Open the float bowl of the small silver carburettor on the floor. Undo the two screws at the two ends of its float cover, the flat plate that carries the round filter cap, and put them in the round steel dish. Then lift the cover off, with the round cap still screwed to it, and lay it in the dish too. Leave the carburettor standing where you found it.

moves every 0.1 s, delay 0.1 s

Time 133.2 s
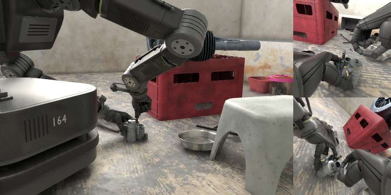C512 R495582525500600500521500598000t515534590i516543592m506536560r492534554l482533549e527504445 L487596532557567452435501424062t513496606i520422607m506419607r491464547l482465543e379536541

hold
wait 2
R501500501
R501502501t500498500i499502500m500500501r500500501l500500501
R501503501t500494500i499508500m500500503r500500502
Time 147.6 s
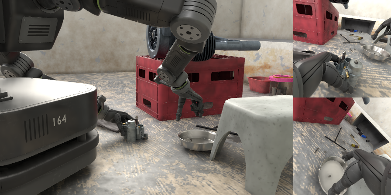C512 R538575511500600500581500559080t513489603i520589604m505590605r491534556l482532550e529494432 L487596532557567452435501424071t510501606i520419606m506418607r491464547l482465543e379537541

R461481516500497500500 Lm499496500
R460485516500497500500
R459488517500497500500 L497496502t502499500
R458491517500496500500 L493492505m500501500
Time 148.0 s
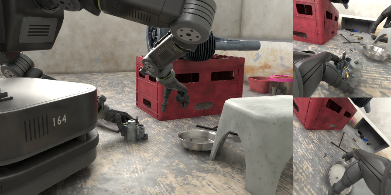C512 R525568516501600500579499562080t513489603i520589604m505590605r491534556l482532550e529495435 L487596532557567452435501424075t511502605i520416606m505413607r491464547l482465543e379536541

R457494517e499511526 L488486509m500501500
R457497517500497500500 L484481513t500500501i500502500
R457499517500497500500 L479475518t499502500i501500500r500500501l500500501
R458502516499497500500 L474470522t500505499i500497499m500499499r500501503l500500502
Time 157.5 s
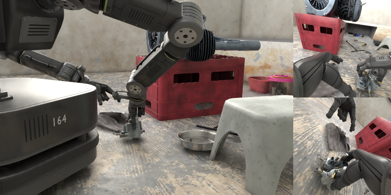C512 R490589529501600499485501599062t512500606i521571606m504579606r492535547l482535543e528498460 L465571550557567452435501424081t512510603i520415605m505411606r492466556l482467550e356516562

R498497500500457500500
R498497500500456500500
R499497501501456500500e487474545
R499497500500456500500
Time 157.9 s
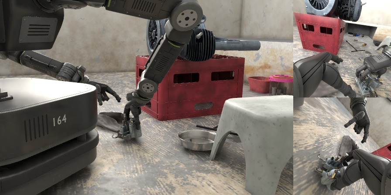C512 R488589529500600500439500579062t512500606i521571606m504579606r492535547l482535543e527487471 L466571550557567452435501424081t512510603i520415605m505411606r492466556l482467550e356516562

R499498498499456499500e488495527
R498498498498457499500t502523501i496488499m503479497r500501499e489503521
R498498499498458499500e491511514
R498498499499459499500e491515513
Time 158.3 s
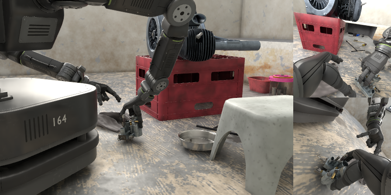C512 R488589529500600501408499539062t512500606i520571606m504579606r492536547l482535543e523483481 L466571550557567452435501424081t512510603i520415605m505411606r492466556l482467550e356516562

R498498499499460499500e492519509
R498498500500461500500e491521509
R498498500500463500500e491522507
R498498500500465500500
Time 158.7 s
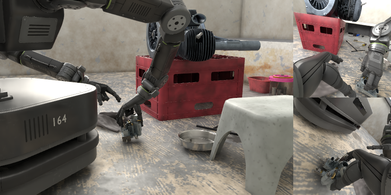C512 R487588528500600500400500492062t512500606i520571606m505579606r492536547l482535542e520489485 L465571550557567452435501424081t512510603i520415605m505411606r492466556l482467550e356516562

R498499500500467499500
R498500500500469499500
R498501500500471500500
R498504500499475500500
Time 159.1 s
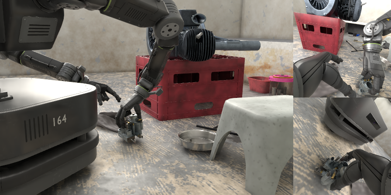C512 R487589528500600500411500455062t512499606i520571606m505579606r492536547l482535542e516493489 L465571550557567452435501424081t512510603i520415605m505411606r492466556l482467550e356516562

R498506500499478500500
R498505500500486499500t503523501i497489499m501479497
hold
hold
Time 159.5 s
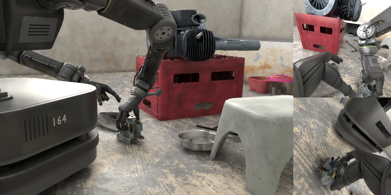C512 R486591528500600500424500435063t512499606i520571606m505579606r492536547l482535542e511496494 L465571550557567452435501424081t512510603i520415605m505411606r492466556l482467550e356516562

R500499500500499500500
hold
hold
hold
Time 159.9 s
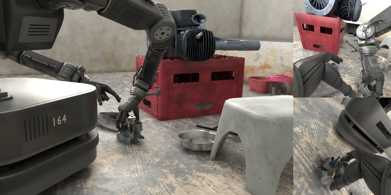C512 R486591528500600499425500434063t513499606i520571606m504579606r492536547l482535542e511496495 L465571550557567452435501424081t512510603i520415605m505411606r492466556l482467550e356516562

R503500498501495500500
R506502497501491500500
R506504497t501522501
R504505498500495499500
hold
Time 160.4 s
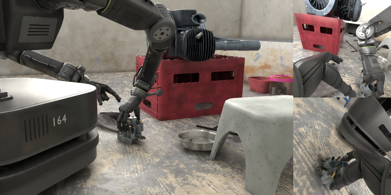C512 R487591528499600500429499429063t514500606i519571606m504579606r492536547l482535542e510496495 L465571550557567452435501424081t512510603i520415605m505411606r492466556l482467550e356516562

hold
Rt499522501i499489500
hold
hold
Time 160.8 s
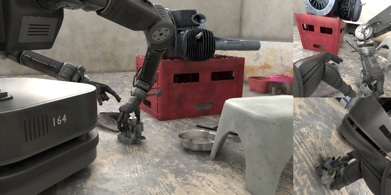C512 R487592528499600499430499428063t513500606i518571606m504579606r492536547l482535542e510497496 L465571550557567452435501424081t512510603i520415605m505411606r492466556l482467550e356516562

R501505499t500511501i499494500m501489499
Rt501500500i500500499m500499500
Rt501499500i500501500m500501500
R501503498t501499500i500502500m500501500
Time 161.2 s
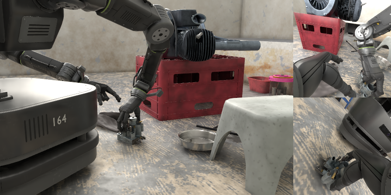C512 R487592528500600499430499428065t513498605i518572606m503580605r492536546l482535542e509497496 L465571550557567452435501424081t512510603i520415605m505411606r492466556l482467550e356516562

Ri500502500m500502500
Rt500501500i500502500m500502500
Rt500498499i500513499m501508500r500498502l500499503
Rt499496499i501515499r500498505
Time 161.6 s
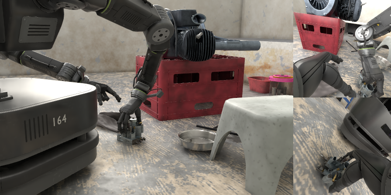C512 R488593527500600499431500428071t513495605i518575605m504582606r492536546l482535542e509497496 L466571550557567452435501424081t512510603i520415605m505411606r492466556l482467550e356516562

Rt499495499r500499504l501498505
Rt499495499i501504499m501502500r500499503l500499502
Rt500497499r500499506l500500501
R500500500i501500500r500499507l500500501
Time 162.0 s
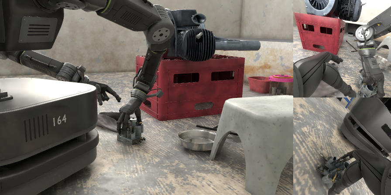C512 R488593527500600500431500428080t512489603i519589604m505589606r492534550l482533547e510497496 L466571550557567452435501424081t512510603i520415605m505411606r492466556l482467550e356516562

hold
Rt500501500r500500505
Rt500502501r500501503l500500501
Rt500503501r500500501l500500501
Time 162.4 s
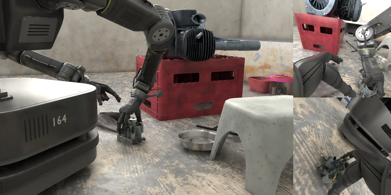C512 R488593528500600500431500428080t513487602i520590604m505590606r492533557l482533548e510497496 L465571550557567452435501424081t512510603i520415605m505411606r492466556l482467550e356516562

Rr500500499l500500501
Rt500503501l501500501
R500492499t500503501r500500498l501500502
R500479499t500504501r500500498l500500501
R500465500500501500500r500500498l500500501
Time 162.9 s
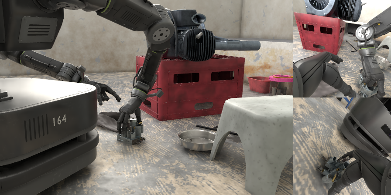C512 R488592527500600500431500428080t513489603i520590604m505590606r492534557l482533550e510497496 L465571550557567452435501424081t512510603i520415605m505411606r492466556l482467550e356516562

R499456500500504500500
R500456500500512500500t500499500
R500461500500525500500
R503471499500540502500e528487460
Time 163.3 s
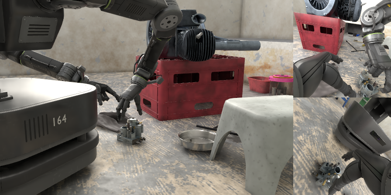C512 R488578527501600500425501433080t513491604i520589604m505590606r492534555l482533550e515487493 L465571550557567452435501424081t512510603i520415605m505411606r492466556l482467550e356516562

R510481496501552505500e532499446
R516489493502559508500e532504435
R520493491503563509500e528503430
R521495491505564509500e522500430
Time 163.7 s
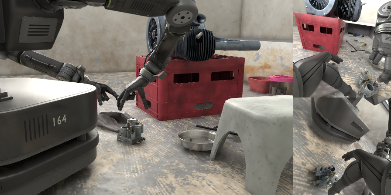C512 R491571526496600502401497487080t513490603i520589604m505590606r492534555l482533550e525484477 L465571550557567452435501424081t512510603i520415605m505411606r492466556l482467550e356516562

R521495491506564507500e516498430
R520495490508564506500e511494432 L502502498
R520494490509564504500 L505506493
R518494491510564503500 L510511488
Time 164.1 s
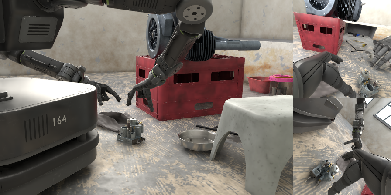C512 R497570524494599513419488557080t513490603i520589604m505590606r492534555l482533550e532482454 L466571549557567452435501424081t512510603i520415605m505411606r492466556l482467550e356516562

R517493492510563502500e501487473 L513514484500501500500
R516495491506551500500e500494482 L513513485
R516499491499528498500e500495492 L509510488
R514501493493507497500e500493503 L506506492
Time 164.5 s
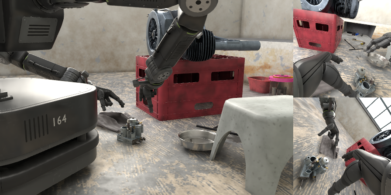C512 R503568522505597523472479594080t513490603i520589604m505590606r492534555l482533550e532478442 L470576544557567451434501424081t512510603i520415605m505411606r492466556l482467550e360521559

R511501496490495497500e501489508 L504505494
R510500496489492498500e499489509 L504504495
R509500497489491499500e500491509 L504504496
R509499498490491499500e500492508 L504503496
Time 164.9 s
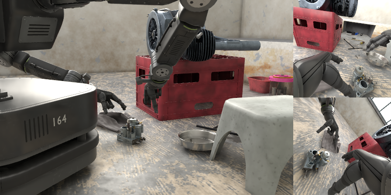C512 R507568519507599513469490595080t513490603i520589604m505590606r492534555l482533550e533475443 L471578542557567452435501424081t512510603i520415605m505411606r492466556l482467550e362523557

R510499499490491499500e500492509 L504503496
R510498499490490498500e500492509 L504503495
R512499497486487497500e499493515 L504505494
R514500496482483495500e500499513 L505505494
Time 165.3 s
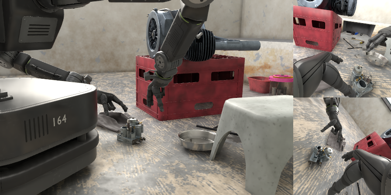C512 R511568519508600501459502591080t513490603i520589604m505590606r492534555l482533550e533473446 L473579541557567452435501424081t512510603i520415605m505411606r492466556l482467550e363524556

R515500495479480494500e500506514 L505506493
R515499495480480495500e500510513 L505504494
R510499496486486496500 L503504495500501500500
hold
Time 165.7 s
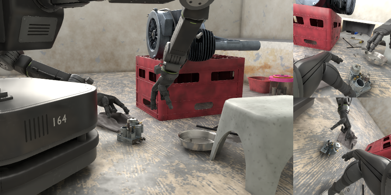C512 R517569516516597482441524577080t513490603i520589604m505590606r492534555l482533550e532474450 L475581539557567452435501424081t512510603i520415605m505411606r492466556l482467550e365526554

R501498499498498499500
hold
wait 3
Rt505503501i500502499
Rt531522501i500507497m500508498r500499507l500500501
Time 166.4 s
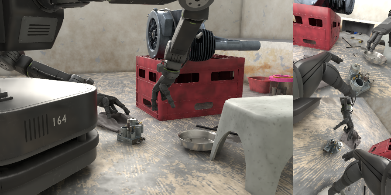C512 R517568516518596479439528574080t513490603i520589604m505590606r492534555l482533550e532474452 L475582538556567451434501425081t512510603i520415605m505411606r492466556l482467550e366527554

Rt549548489i501520488m499517495r498510532l500499513
Rt543570472i502526482m499528489r494548545l493520535
Rt510575460m499527486r494584522l485556529
Rt486555468i501510491m499521486r496575499l484568507
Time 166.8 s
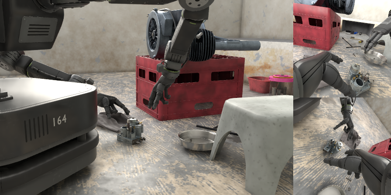C512 R517568516518596479439528574055t567544588i522612591m504612599r488557598l481539576e532474452 L475582538556567451434501425081t512510603i520415605m505411606r492466556l482467550e366527554

Rt485527483i500503496m499508493l488547492
Rt492509495i501502497m500501499r500511491l495519489
Rt498498504i501495505m500474515r500495503l498503498
Rt492491511i502484513m500429509r502453514l503479511
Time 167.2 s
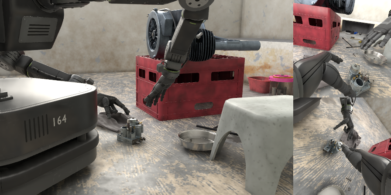C512 R517568516518596479439528574024t552584565i522618584m504624590r486617587l465599576e532474452 L475582538556567451434501425081t512510603i520415605m505411606r492466556l482467550e366527554

Rt483486513i502479515m501412474r505419492l512444504
Rt478486510i502485510m501437451r506426459l516435476
Rt483489503i501491505r503461449l511456460
Ri500493503m500498481l505486466
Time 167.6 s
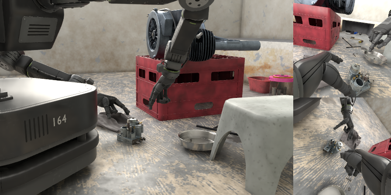C512 R517568516518596479439528574000t531571580i525598599m505534565r491532570l477535570e532474452 L475582538556567451434501425081t512510603i520415605m505411606r492466556l482467550e366527554

Rt498498499i499495502m500500494l503500488
Rt500498500r500500497l501501496
Rl501501498 L503504498
L509511494
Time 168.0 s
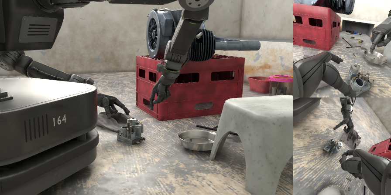C512 R517568516518596479439528574000t528566579i524593602m505534554r492532550l482532547e532474452 L475582538556567451434501425081t512510603i520415605m505411606r492466556l482467550e366527554

Rl500500499 L514518490
L517521486
L517521484
L517520485e520514482
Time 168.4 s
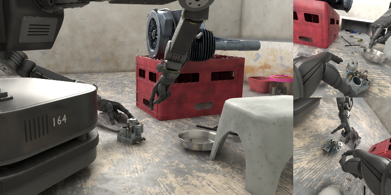C512 R517568516518596479439528574000t528565579i524592602m505533554r492531549l481532546e532474452 L480588535556567451434501425081t512510603i520415605m505411606r492466556l482467550e370530550

L515517487e518511484
L512514489
L510510491
L508509493
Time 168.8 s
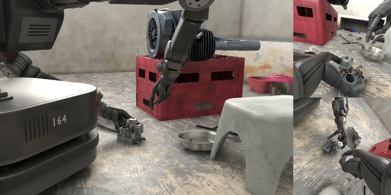C512 R517568516518596479439528574000t528565579i524592602m505533554r492531549l481532546e532474452 L485594531556567451434501425081t512510603i520414605m505411606r492466556l482467550e376535544

L505506494i500496499
L503504496
L501501498i500497499
hold
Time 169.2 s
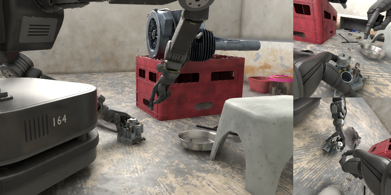C512 R517568516518596479439528574000t528565579i524592602m505533554r492531549l481532546e532474452 L486596529556567451434501425081t512510603i520410604m505411606r492466556l482467550e379536541

hold
Lt500497501i500501500m500503499
Lt500496501m500505499
Lt500496501
Lt500495500m500505500
Lt500494500m500506500
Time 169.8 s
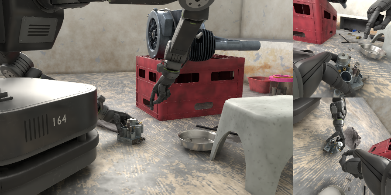C512 R517568516518596479439528574000t528565579i524592602m505533554r492531549l481532546e532474452 L486596529556567451434501425081t513507604i520411604m505415605r492466556l482467550e379537541

L500499500t500495500m500506500
Lt500495500m500501500
Lt500499500i500504501m500501500
Lt500486501i499512503m500508500r500500499l500500499
Lt501473499i499518503m500515499r500500497l500500498
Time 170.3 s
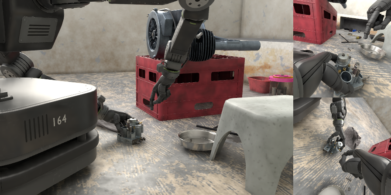C512 R517568516518596479439528574000t528565579i524592602m505533554r492531549l481532546e532474452 L486596529556567451434501425074t513501604i520411604m505418605r492466556l482467550e379537541

Lt502465496i499519502m500519498l501500498
Lt502466496i499515502m500519498l501500498
Lt502465495i500515501m500521498r500500498l501500498
Lr500500498
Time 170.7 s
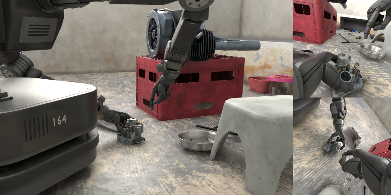C512 R517568516518596479439528574000t528565579i524592602m505533554r492531549l481532546e532474452 L486596529556567451434501425065t513497605i520419606m505420605r492467553l483467548e379537541

Lt501466495i499516501r500500498l500500498
hold
Li499514501r500500498l500500498
hold
hold
L500498500r500499498l500499499
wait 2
R499500500
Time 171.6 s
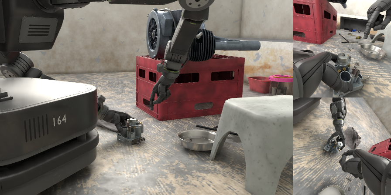C512 R517569516518596479439528574000t528565579i524592602m505533554r492531549l481532546e532474452 L486596529556567451434500425064t512497605i520420605m506420605r492466548l482466544e379537541

R495504502 Lr499499499l500499499
R490509505500501500500e499510506 Le501500500
R486514507500502500500e499515508
R483518508e498520511
R483521508500502500500e497522512
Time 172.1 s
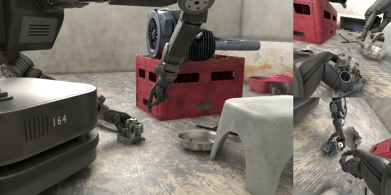C512 R515571517517596478440528575000t528565579i524592602m505533554r492531549l481532546e532477453 L486596529556567451434500425064t512497605i520420605m506419605r491465547l482465543e379536541

R485522508e497521510
R489522506
R493520504
R496513502
